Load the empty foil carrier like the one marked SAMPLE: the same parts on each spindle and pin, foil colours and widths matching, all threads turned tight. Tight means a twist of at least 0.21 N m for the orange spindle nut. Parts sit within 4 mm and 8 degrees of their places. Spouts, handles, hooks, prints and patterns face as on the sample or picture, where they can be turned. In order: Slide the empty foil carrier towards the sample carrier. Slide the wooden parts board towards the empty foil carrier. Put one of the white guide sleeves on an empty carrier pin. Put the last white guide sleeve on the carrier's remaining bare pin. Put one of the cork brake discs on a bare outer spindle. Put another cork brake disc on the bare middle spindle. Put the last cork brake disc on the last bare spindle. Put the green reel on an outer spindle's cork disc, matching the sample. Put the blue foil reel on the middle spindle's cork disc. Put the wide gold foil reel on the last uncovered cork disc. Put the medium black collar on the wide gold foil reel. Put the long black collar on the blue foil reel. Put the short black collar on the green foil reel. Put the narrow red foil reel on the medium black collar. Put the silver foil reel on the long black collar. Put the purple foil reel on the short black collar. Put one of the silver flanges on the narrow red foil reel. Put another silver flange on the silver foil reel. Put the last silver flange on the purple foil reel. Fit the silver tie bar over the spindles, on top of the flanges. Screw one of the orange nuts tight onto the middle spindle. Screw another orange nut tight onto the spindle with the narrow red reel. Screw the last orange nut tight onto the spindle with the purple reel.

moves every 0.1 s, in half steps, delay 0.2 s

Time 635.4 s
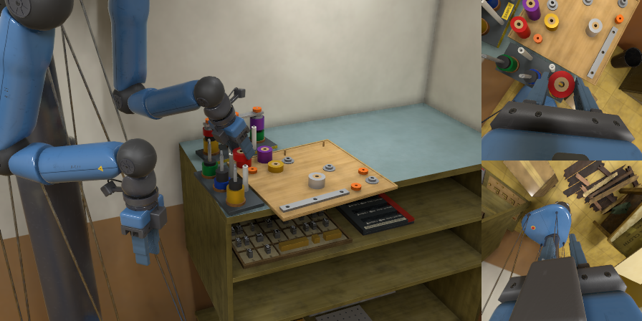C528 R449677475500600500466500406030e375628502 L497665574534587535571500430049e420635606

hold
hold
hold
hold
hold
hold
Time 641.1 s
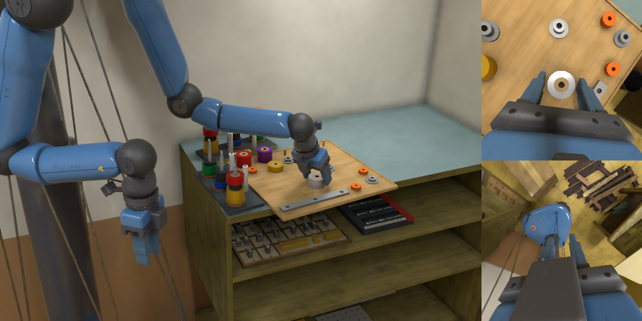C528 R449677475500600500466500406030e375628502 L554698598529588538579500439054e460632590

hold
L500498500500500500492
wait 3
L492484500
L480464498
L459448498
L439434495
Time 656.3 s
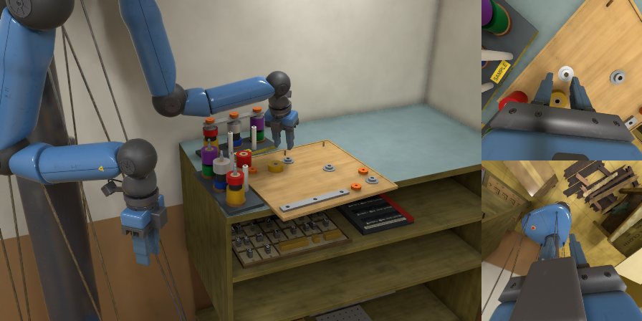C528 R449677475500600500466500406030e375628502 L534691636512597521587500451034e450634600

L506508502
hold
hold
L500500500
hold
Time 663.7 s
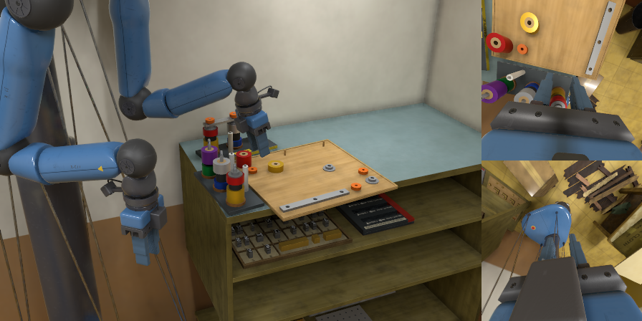C528 R449677475500600500466500406030e375628502 L516668586522597512550500413035e429636595

L583506557
L581518557
L579530556500498500500
L576540553
L572548550
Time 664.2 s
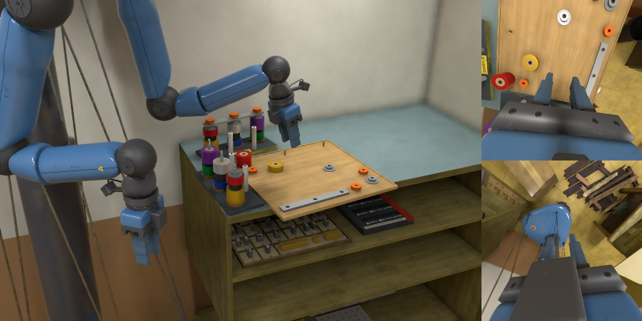C528 R449677475500600500466500406030e375628502 L538671602521597512550500413035e448635595

L569554547
L567556546
L565556546
L562554543
L554546536
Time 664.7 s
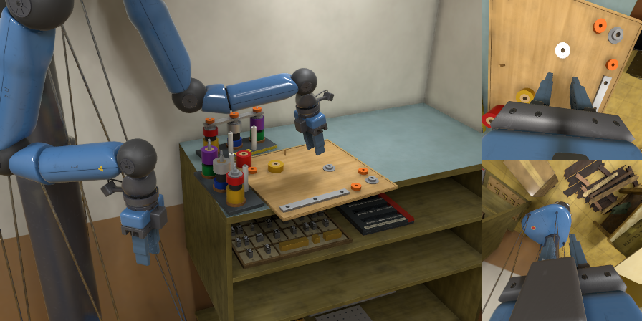C528 R449677475500600500466500406030e375628502 L557685616521597512550500414035e466630599

L542534526
L528524517
L516514509
L507506504
hold
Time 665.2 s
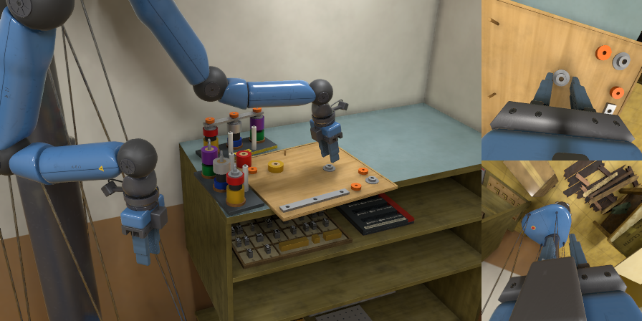C528 R449677475500600500466500406030e375628502 L567694623521597512550500414035e477624602

hold
hold
hold
L501516498500502500500
L501530498
L501530498
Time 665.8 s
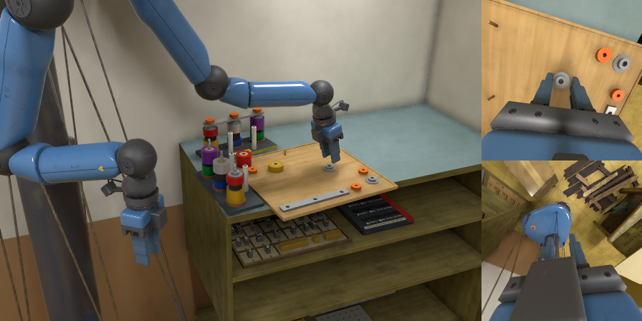C528 R449677475500600500466500406030e375628502 L568696623522597512550500413035e478624602

L501522498
L500512500
L500504500
hold
L498500499500500500482
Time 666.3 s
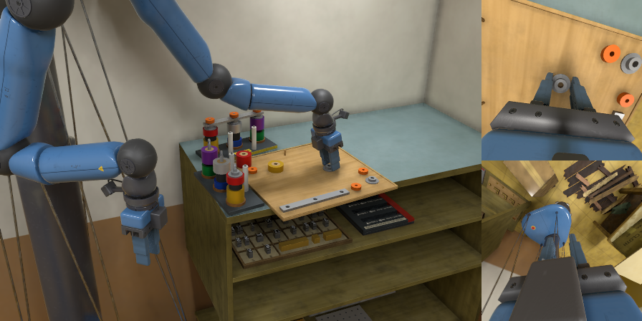C528 R449677475500600500466500406030e375628502 L568701623522597512550500413035e479623603

hold
hold
hold
hold
hold
L500498500500500500492
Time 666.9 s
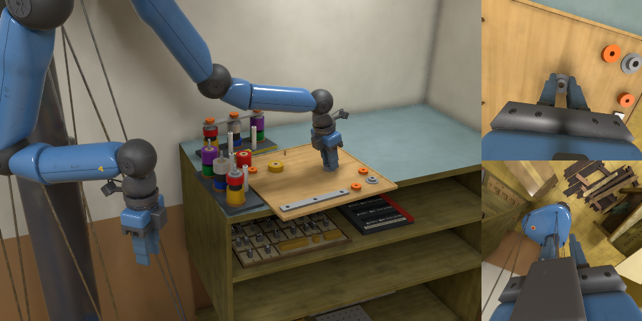C528 R449677475500600500466500406030e375628502 L568701623521597512550500413023e479623603

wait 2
L500500500
hold
L500496500
L496482499
L489466496
L472446489
L459426485
L446420479
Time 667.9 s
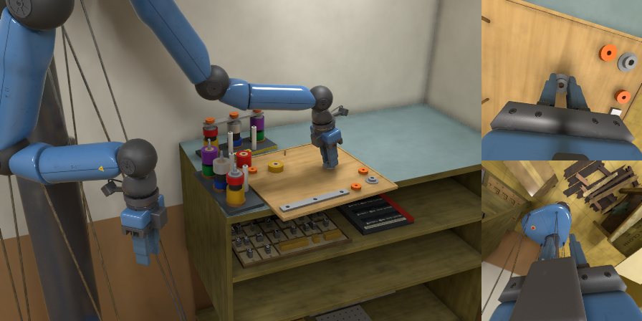C528 R449677475500600500466500406030e375628502 L566695622522597512550500413023e474626601

L436422476
L429428473
L423436472
L415450469
L410462466
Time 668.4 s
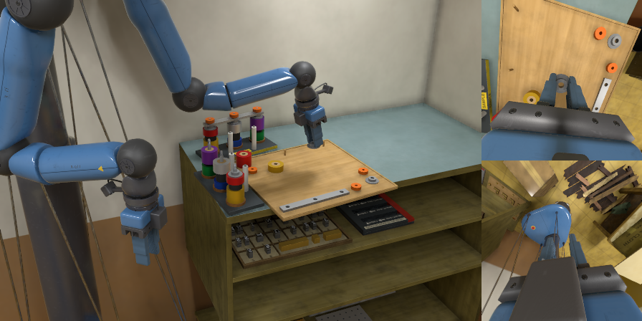C528 R449677475500600500466500406030e375628502 L550675616522597512549500413023e457633598

L406476464
L403486463
L401494463
L400500465
L403502463
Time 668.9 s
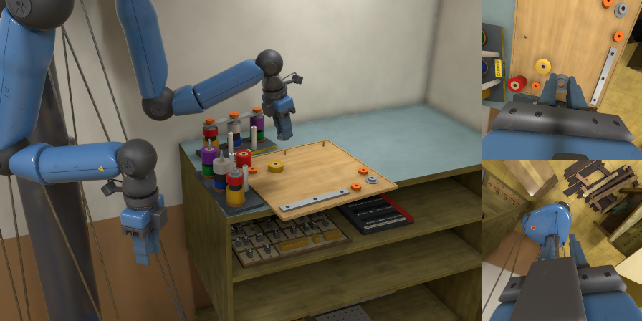C528 R449677475500600500466500406030e375628502 L524667607522597513550500413023e434636595

L403502463
L404500464
L410500468
L423500472
L438502476
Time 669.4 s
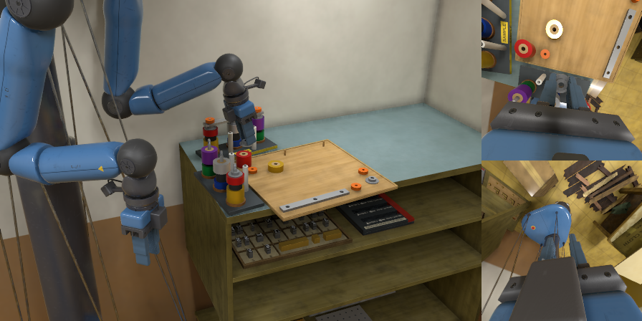C528 R449677475500600500466500406030e375628502 L498667597522597513550500413023e406633597

L459502485
L476500490
L489500495
hold
hold
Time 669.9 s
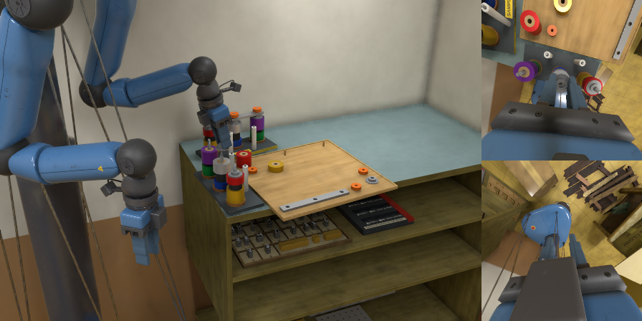C528 R449677475500600500466500406030e375628502 L485667592522597512549500413023e397629603

hold
hold
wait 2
L500506500
L500514500
L500518500
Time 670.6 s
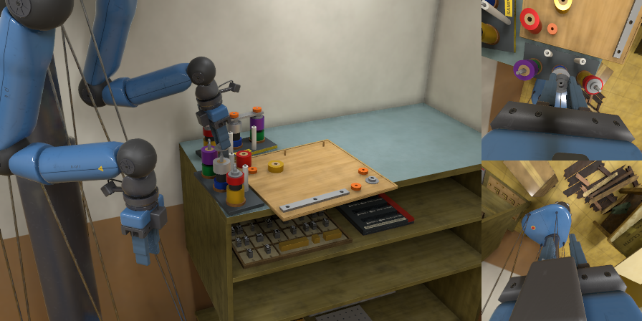C528 R449677475500600500466500406030e375628502 L485668592521597512550500413023e397629603

L500522500
L500528500
L498532499
L498528499
L500518500500500500512
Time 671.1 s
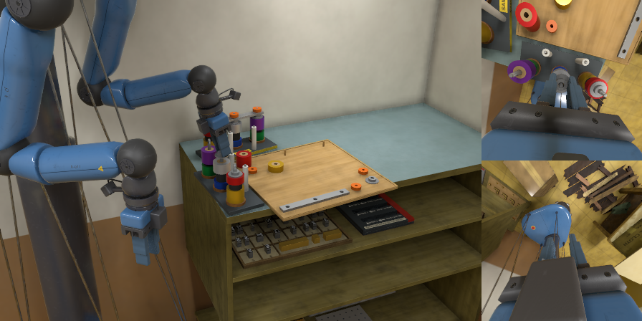C528 R449677475500600500466500406030e375628502 L485675592521597512550500413023e395628604

L500508500
hold
hold
hold
hold
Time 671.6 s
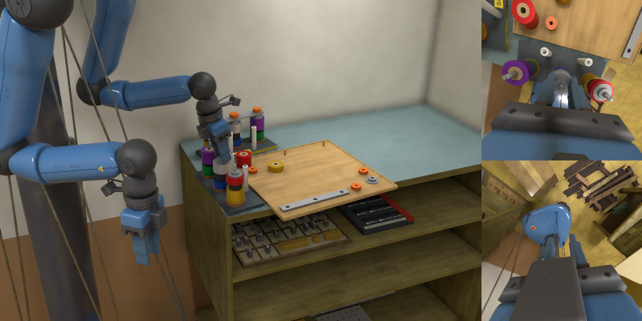C528 R449677475500600500466500406030e375628502 L485677592521597512550500413035e395628604

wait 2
L510486503
L523474507
L550468514501500498500
L578468520501502496500
L595472525502502494500
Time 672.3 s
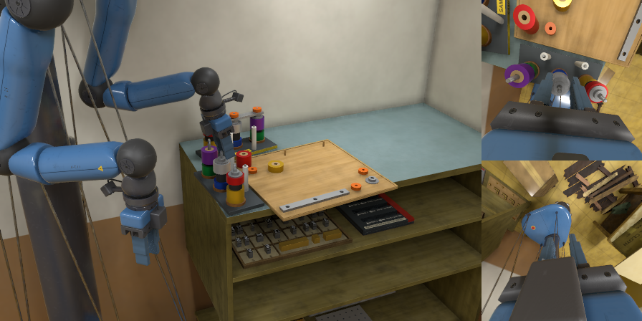C528 R449677475500600500466500406030e375628502 L490673593522597512550500413035e400630600

L600476527504502495500
L602482528504504495500
L604488528504504493500
L604492528504502493500
L603496526504504493500
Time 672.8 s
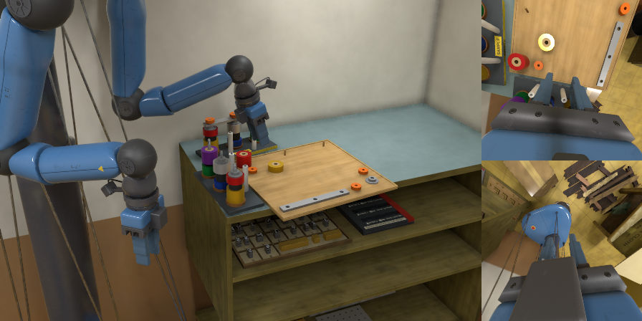C528 R449677475500600500466500406030e375628502 L518667601527595514547500412035e426636595

L603504526502504492500
L603512526503504490500
L602522528505504491500
L599530527505504491500
L597538526502502492500
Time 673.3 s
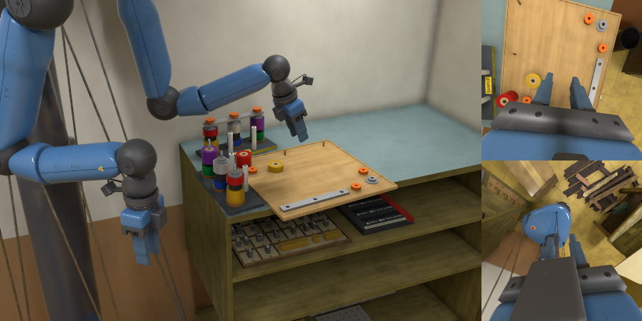C528 R449677475500600500466500406030e375628502 L546669608534593516544500410035e449635595

L593544525502502492500
L593548523505504491500
L592548522505504491500
L590548522502504492500
L585546522502502494500
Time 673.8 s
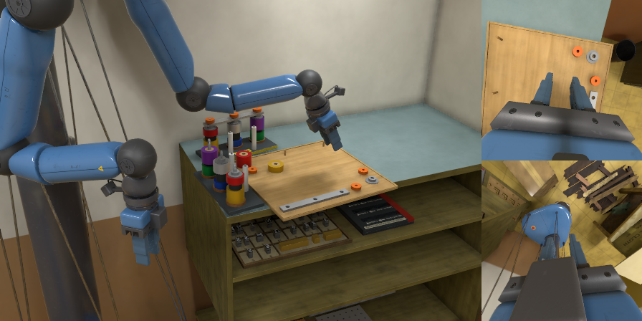C528 R449677475500600500466500406030e375628502 L573681616540590518541500409035e469628598

L572540518502502494500
L557532514
L539524508
L524514505501500498500
hold
